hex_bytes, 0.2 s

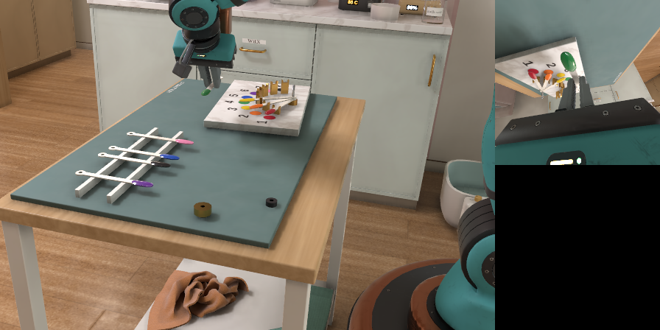R -61 308 1070, 11 80 59, -98 0 19, 9. Camera 1138, 2 42 91, 100 -4 0

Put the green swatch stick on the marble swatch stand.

78679F8599137EF973EF9
